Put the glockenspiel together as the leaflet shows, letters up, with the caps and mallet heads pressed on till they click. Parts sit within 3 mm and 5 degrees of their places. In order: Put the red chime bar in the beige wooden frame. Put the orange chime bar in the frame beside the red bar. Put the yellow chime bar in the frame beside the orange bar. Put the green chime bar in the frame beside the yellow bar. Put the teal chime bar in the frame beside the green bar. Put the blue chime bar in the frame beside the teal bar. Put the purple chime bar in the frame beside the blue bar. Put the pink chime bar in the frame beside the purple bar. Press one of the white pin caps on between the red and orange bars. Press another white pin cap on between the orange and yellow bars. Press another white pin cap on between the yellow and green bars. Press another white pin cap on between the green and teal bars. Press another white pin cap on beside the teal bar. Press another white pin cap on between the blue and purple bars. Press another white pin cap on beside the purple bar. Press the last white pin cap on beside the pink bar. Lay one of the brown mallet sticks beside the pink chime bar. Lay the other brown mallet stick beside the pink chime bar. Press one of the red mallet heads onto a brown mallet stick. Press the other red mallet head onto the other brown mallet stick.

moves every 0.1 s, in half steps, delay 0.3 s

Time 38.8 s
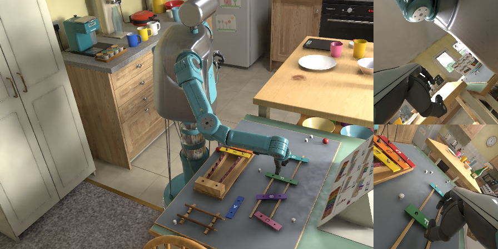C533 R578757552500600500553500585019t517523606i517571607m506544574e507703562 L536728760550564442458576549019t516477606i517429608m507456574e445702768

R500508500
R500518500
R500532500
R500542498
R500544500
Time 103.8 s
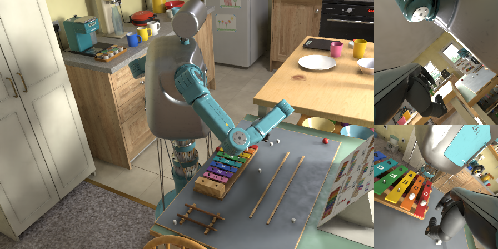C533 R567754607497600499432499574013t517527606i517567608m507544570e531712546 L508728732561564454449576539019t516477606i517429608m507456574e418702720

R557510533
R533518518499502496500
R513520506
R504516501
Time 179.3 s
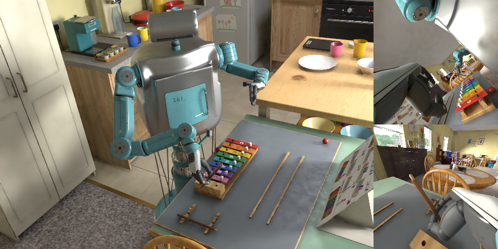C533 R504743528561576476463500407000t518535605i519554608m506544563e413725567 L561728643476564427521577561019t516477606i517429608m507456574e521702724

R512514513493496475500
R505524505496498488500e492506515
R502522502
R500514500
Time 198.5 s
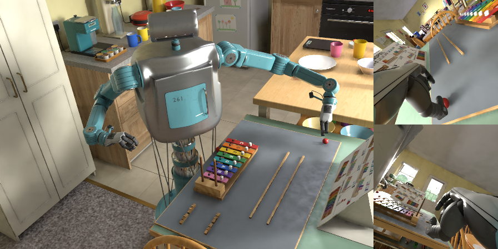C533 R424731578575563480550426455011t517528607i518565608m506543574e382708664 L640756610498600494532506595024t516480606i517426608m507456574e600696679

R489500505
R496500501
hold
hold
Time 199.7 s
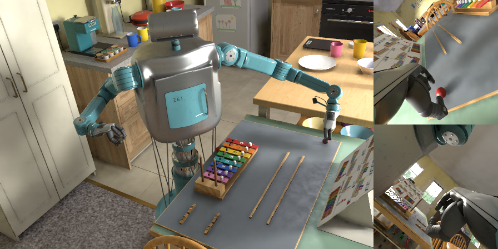C533 R411728584567565464557424469011t517528607i518565608m506543574e387704671 L644766609500600500532500595024t516480606i517426608m507456574e600700672

hold
hold
hold
Lt500495500i500505500
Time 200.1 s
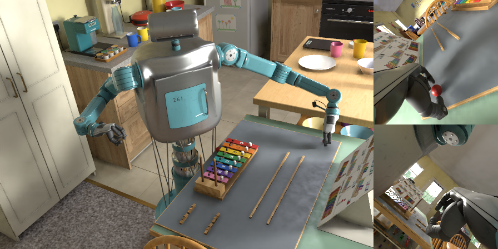C533 R411728584567565464557424469011t517528607i518565608m506543574e387704671 L644770609500600500532500595024t516480606i517426608m507456574e599702670

hold
Li500505500
Lt501498500i501505500
Lt501498500i501505500
Li501505500
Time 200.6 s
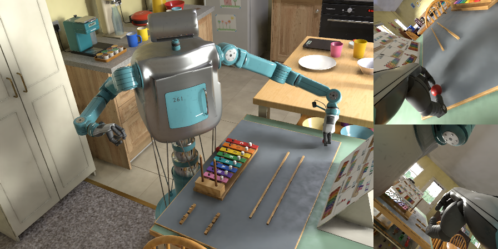C533 R411728584567565464557424469011t517528607i518565608m506543574e387704671 L644770609500600500532500595018t516476606i517431608m507456574e599702670

Lt500497500i500505500
Lt500500499i500501499
Lt500496498i501505497m500500498
Lt501491497i502508496m500500497
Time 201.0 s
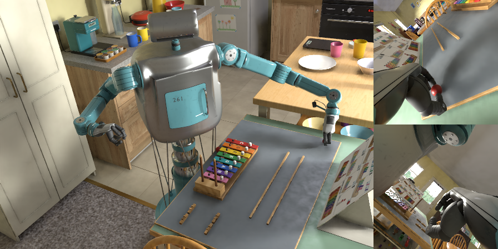C533 R411728584567565464557424469011t517528607i518565608m506543574e387704671 L644770609500600500532500595013t517474606i518436608m507456574e599702670

L500494498t501490497i502509496m500500497
L498482498t501489496i502511496m500500497
L491472489i501512495m500500497
L477468477m500500497
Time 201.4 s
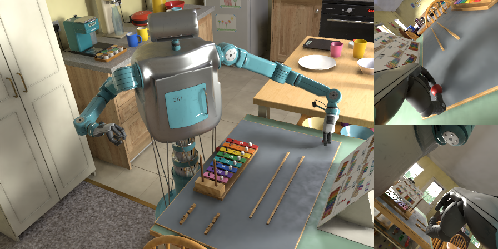C533 R411728584567565464557424469011t517528607i518565608m506543574e387704671 L644770609500600500532500595012t517473607i518436608m507456572e599702670

L461466461m500500497e507480519
L442464443498498500500
L429466432m500500497
L423466431
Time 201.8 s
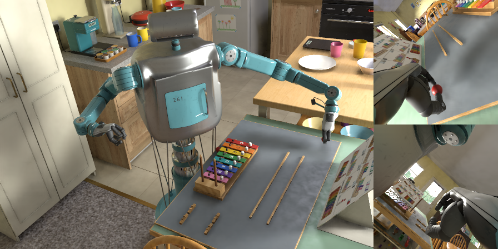C533 R411728584567565464557424469011t517528607i518565608m506543574e387704671 L641764606501600500532499595011t517472607i518436608m507456568e600700672

L419464432m500500497
L417462432
L413462433
L411464435500498502500
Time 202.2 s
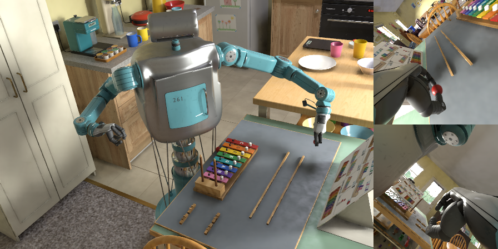C533 R411728584567565464557424469011t517528607i518565608m506543574e387704671 L625756591501600500531500595011t517472607i518437608m507456565e601697675

L409464437
L406464439
L404464442
L402464444
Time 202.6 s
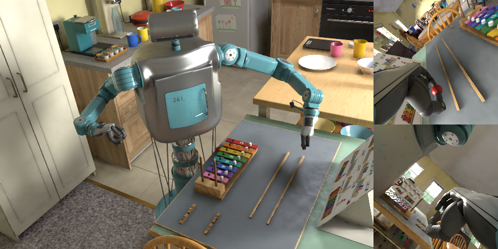C533 R411728584567565464557424469011t517528607i518565608m506543574e387704671 L607748577500600500530499595011t517472607i518437608m507456563e601698670

L400464446
L399464448498498502500
L397464451
L393464451
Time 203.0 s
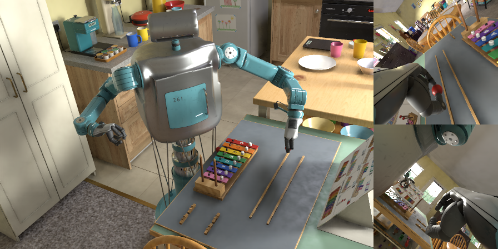C533 R411728584567565464557424469011t517528607i518565608m506543574e387704671 L586741565500600500530500595011t517472607i518437608m507456563e599703659

L389462454
L387464456
L388464458
L386464460
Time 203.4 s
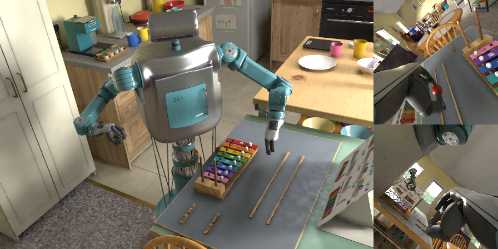C533 R412728584567565464557424469011t517528607i518565608m506543574e387704671 L563733554499600500529500596011t517472607i518437608m507456563e594709643

L382464463500498500500
L379464465
L385464468
L396468473
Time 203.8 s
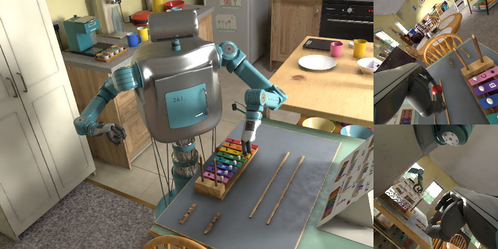C533 R412728584567565464557424469011t517528607i518565608m506543574e387704671 L539725545499600500529500596011t517472607i518437608m507456563e584710623

L417476478e455470447
L444484487498500500500e479468464
L471492494
L490498497
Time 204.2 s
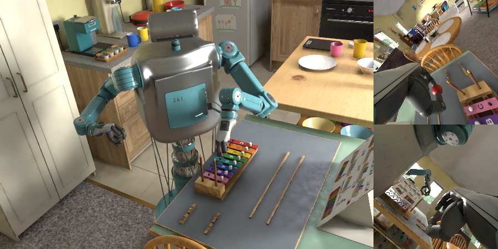C533 R411728584567565464557424469011t517528607i518565608m506543574e387704671 L515718538500600500528500596011t517472607i518437608m507456563e569708606

hold
hold
hold
L500510500
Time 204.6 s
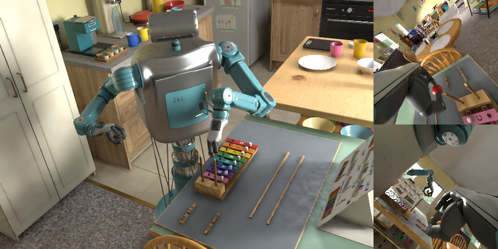C533 R411728584567565464557424469011t517528607i518565608m506543574e387704671 L509716536500600499528501596011t517472607i518437608m507456563e565703601

L500518498
L500522498
L500520498
L500516500
L500512500
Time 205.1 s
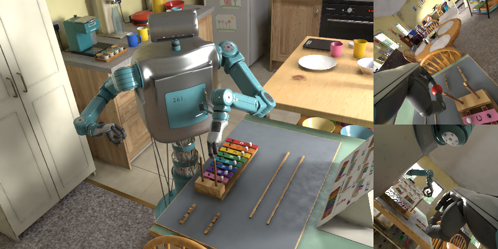C533 R411728584567565464557424469011t517528607i518565608m506543574e387704671 L509718536499600499528501596011t517472607i518437608m507456563e565705601

L500510500
L500508500t501489494i502511495m500499499
hold
hold
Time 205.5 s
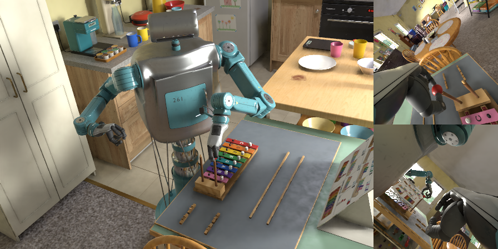C533 R411728584567565464557424469011t517528607i518565608m506543574e387704671 L509722536500600499528501596011t517472607i518437608m507456563e565706603

hold
L502504500t502485492i503515493
L502506500t502484492i503516492
L500512500
L500518500
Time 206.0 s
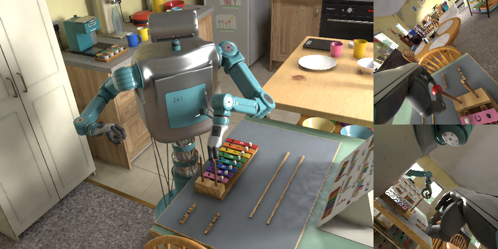C533 R411728584567565464557424469011t517528607i518565608m506543574e387704671 L509723536500600499528501596012t517472607i518436608m507455562e565707603

L500520500
L502522500
L502520500
hold
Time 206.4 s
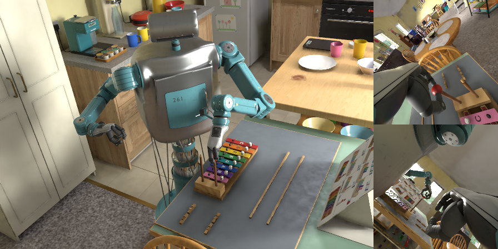C533 R411728584567565464557424469011t517528607i518565608m506543574e387704671 L509724536499600499528501596012t517472607i518436608m507455562e566707603

L500510502
L500504502
hold
L500504500
hold
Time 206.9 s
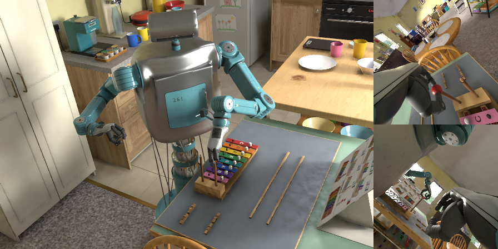C533 R411728584567565464557424469011t517528607i518565608m506543574e387704671 L509725536499600499528501596012t516472607i518436608m507455562e566708604

hold
L500502500
L500500500
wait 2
Lt501492496i501508496
Lt500500499i500501500
Lt500501500i500499500
Lt500502500i500498500
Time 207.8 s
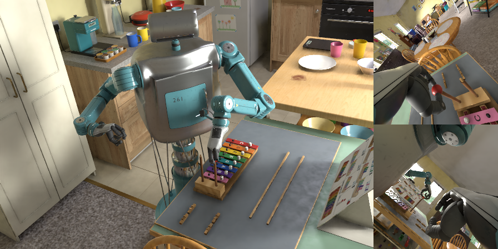C533 R411728584567565464557424469011t517528607i518565608m506543574e387704671 L509725536500600499528501596012t516472607i518436608m507455562e565708604

Lt500503500i500498500
Lt499503500i499497500
Lt499508500i499491500m500501504
Lt500505499i499492499m500501506
